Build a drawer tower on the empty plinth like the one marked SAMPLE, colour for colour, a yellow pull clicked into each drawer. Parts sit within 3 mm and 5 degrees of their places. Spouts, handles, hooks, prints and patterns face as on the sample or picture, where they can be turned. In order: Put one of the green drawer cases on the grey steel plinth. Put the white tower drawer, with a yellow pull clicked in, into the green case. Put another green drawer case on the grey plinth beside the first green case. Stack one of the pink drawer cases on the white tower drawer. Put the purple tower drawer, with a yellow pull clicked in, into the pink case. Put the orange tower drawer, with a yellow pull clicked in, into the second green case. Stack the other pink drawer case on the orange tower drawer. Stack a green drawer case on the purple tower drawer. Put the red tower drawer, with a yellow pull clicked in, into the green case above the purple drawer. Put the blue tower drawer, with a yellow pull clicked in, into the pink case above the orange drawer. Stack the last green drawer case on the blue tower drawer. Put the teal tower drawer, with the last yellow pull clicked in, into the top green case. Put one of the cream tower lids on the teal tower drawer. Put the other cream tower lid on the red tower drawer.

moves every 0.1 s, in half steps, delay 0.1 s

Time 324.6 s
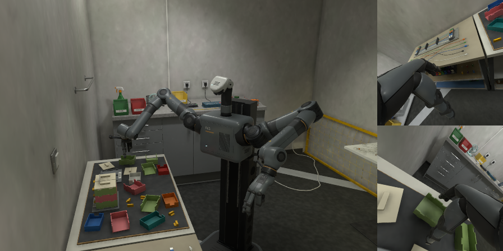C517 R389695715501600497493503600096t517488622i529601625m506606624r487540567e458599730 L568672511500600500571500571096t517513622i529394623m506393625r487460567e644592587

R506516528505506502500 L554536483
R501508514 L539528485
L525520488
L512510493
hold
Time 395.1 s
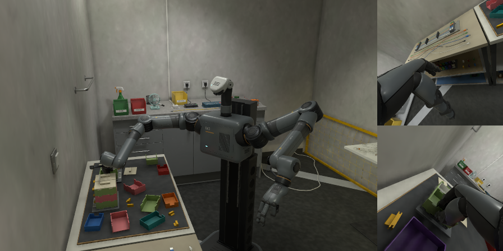C517 R374703644496598519470481593000t517540622i524555624m506553624r486543557e431632683 L580680507500600500571500570096t517513622i529394623m506393625r487460567e645592589

R500504500498500501500
R501502502
R503502501497500499500
hold
R500500500
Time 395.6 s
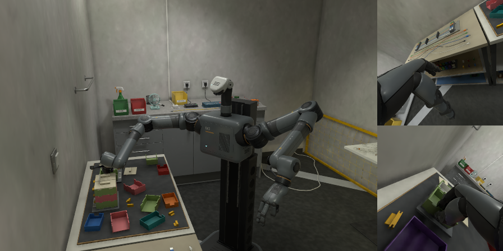C517 R374704644496598517470482594000t517540623i524554624m506553624r486543557e431632684 L580680507500600500571500570096t517513622i529394623m506393625r487460567e645592589

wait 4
Rt502514495i499491496m500492496
R500498500t500499500i500499500m500499500
Ri500501500m500501500
Rt500499500i500501500m500502500
Rt500499499i500502499m500502499
Rt500498500i500502500m500502500
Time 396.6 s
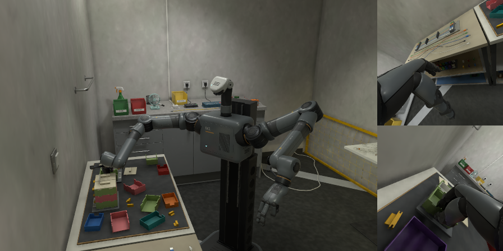C517 R374703644497598517470482594002t517537623i524556625m506555625r486543557e431632684 L580680507500600500571500570096t517513622i529394623m506393625r487460567e645592589

Rt500492500i501508500m500509500r500499504
Rm500508500r500499505
Rt500495501i500505500r500499505
Rr500499505
Rr500499504
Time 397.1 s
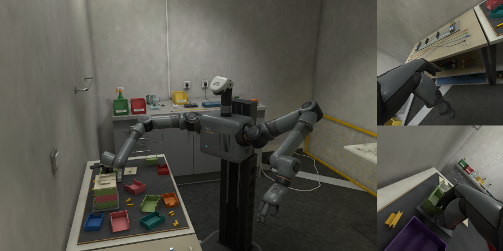C517 R374703644497598517470482594017t517530623i525564624m506563625r487542561e431632684 L580680507500600500571500570096t517513622i529394623m506393625r487460567e645592589

Rr500499504
hold
hold
R500486500
R502470499
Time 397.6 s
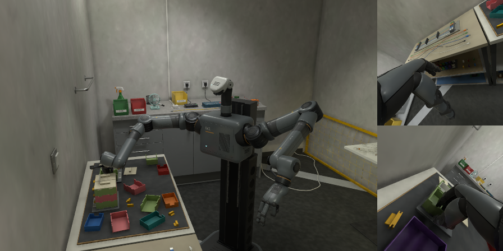C517 R374703644497598518470482594018t517530624i525564624m506564625r487541567e431632684 L580680507500600500571500570096t517513622i529394623m506393625r487460567e645592589

R503452492500498500500
R506438483498492501500t500497500i500503500m500503500
R512426470498486501500t500491500i501508500m500509500e501466508
R518420459497480499500t500486500i501513500m500514500e501460497
R523416448497476499500t500483500i502516500m500517500e503456492 Le501502502
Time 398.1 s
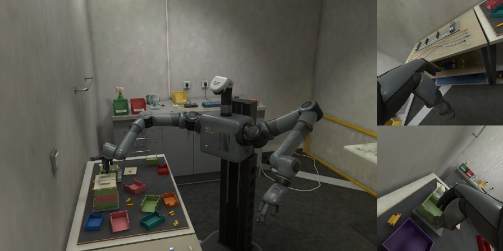C517 R376688639495599516463483591028t517524624i526569624m506569625r487541567e431627686 L580680507500600500571500570096t517513622i529394623m506393625r487460567e645592589

R525418443499474498500t500482500i502517500m500517500e506446487
R527426436497472499500t500482500i502518500m500517500e506448483
R529440431497470497500t500482500i501516501m500517500e507458480
R530456428497468497500t500483498i501514500m500518500e507464474
R530468424497466497500t500488498e506474472
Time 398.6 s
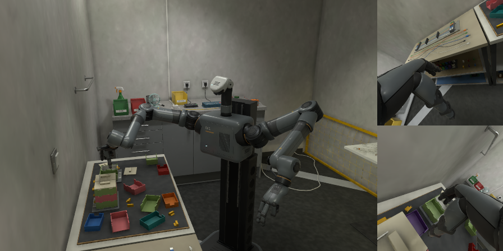C517 R383668622493599512440486579084t517496624i528597625m506597625r487541567e432614682 L580680507500600500571500570096t517513622i529394623m506393625r487460567e645592589

R531482426497464497500i501506498e504486473
R532490423497464497500
R532494423497464497500i500503499
R532498423497466497500
R532500423497466497500
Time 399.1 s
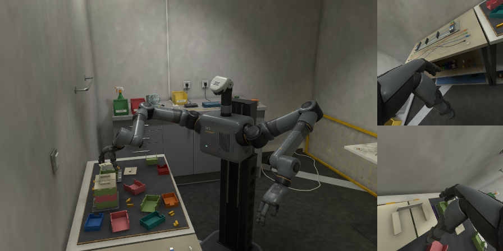C517 R392665601492599507417489555096t517488622i529606623m506606625r487541567e433610674 L580680507500600500571500570096t517513622i529394623m506393625r487460567e645592589

R532502423497464497500
R532504423497464497500
R530506424496464495500e508500465
R530514424496466495500e509502467
R531524426499466496500e507514463
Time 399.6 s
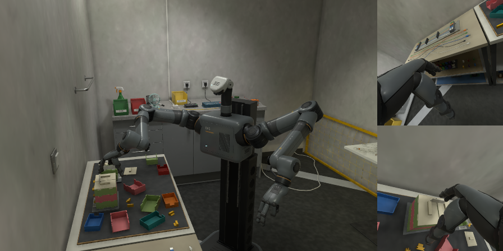C517 R400666580494600503404494526096t517488622i529606623m506606625r487541567e435611665 L580680507500600500571500570096t517513622i529394623m506393625r487460567e645592589

R532544428499466496500e505530464
R530558428499466496500
R528568429499468496500
R527570432497468497500
R528574433499470496500
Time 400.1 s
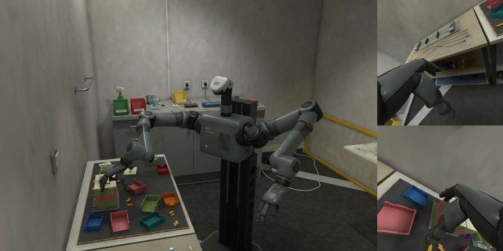C517 R409679561497600501400497495096t517488622i529606623m506606625r487541567e437618654 L580680507500600500571500570096t517513622i529394623m506393625r487460567e645592589

R526570439499472496500
R522562446499476496500
R516552459497480499500e513522473
R512538470497486499500
R507526480499490498500
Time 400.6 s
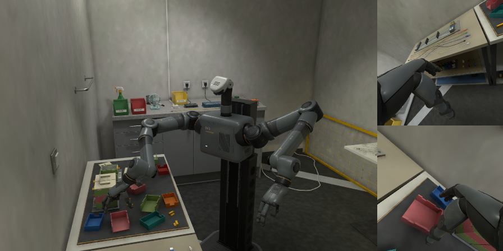C517 R415695546499600500404499472096t517488622i529606623m506606625r487541567e442628644 L580680507500600500571500570096t517513622i529394623m506393625r487460567e645592589

R505514490
hold
R500500500498500501500
hold
hold
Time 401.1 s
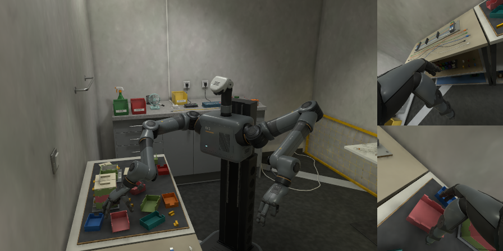C517 R415698544500600500405500469096t517488622i529606623m506606625r487541567e443630642 L580680507500600500571500570096t517513622i529394623m506393625r487460567e645592589

hold
hold
Re499512503
Re497536510
Re499556509
R500502500e504560509
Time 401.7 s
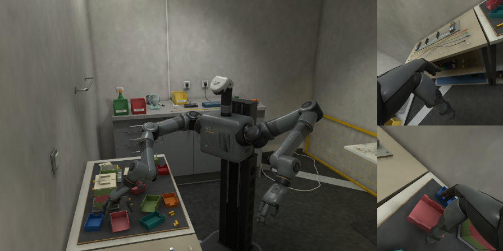C517 R416698544500600500405500469096t517488622i529606623m506606625r487541567e443633642 L580680507500600500571500570096t517513622i529394623m506393625r487460567e645592589

Re508558503
Re512558504
Re516558502
Re521556498
R500500500e524554495
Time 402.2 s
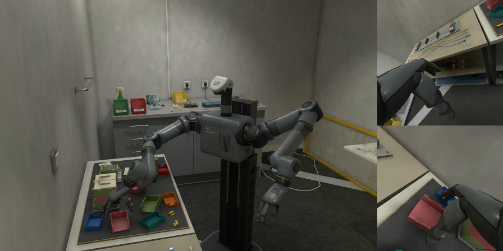C517 R415698544500600500405500470096t517488622i529606623m506606625r487541567e445649644 L580680507500600500571500570096t517513622i529394623m506393625r487460567e645592589

Re526548494
hold
hold
hold
R500512500500498500500
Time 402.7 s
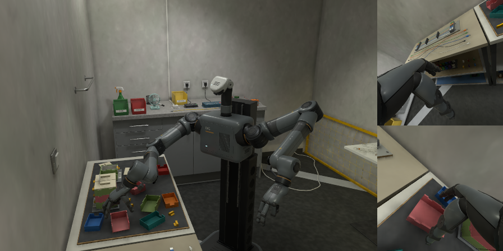C517 R415698544500600500405500470096t517488622i529606623m506606625r487541567e450658643 L580680507500600500571500570096t517513622i529394623m506393625r487460567e645592589

R499526498
R499534498
R499532498t500502501i499493501m500498500
R500524500t500508502i499488502m500492500
R500518500t500511502i499486501m500489500
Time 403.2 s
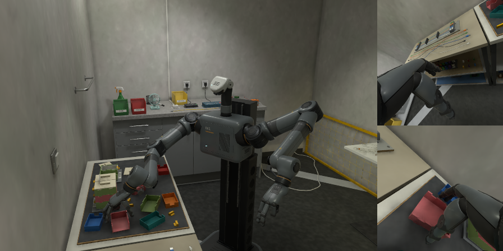C517 R415705544500600500405500469096t517489622i529601624m506605625r487541567e451660643 L580680507500600500571500570096t517513622i529394623m506393625r487460567e645592589

Rt500511501i499488500m500489500
Rt500511500i500497500m500489500
Rt500502500i500501500m500501500
Rt500510502i500495501m500497500r500500499
R501500502t501522501i499486500m500490499r500500497
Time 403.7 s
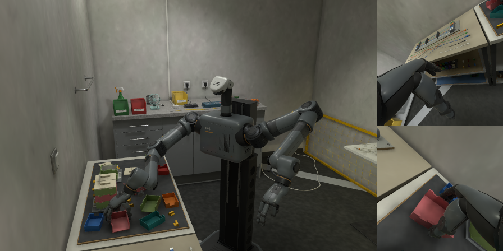C517 R415707544500600500405500469076t517500624i528592625m506593625r487541567e451661642 L580680507500600500571500570096t517513622i529394623m506393625r487460567e645592589

Rt502533499i499481499m500484498
R500500500r500500497
Rt502533497i498480499m500484498r500500497
Rm500485498
Rt503533497r500500497
hold
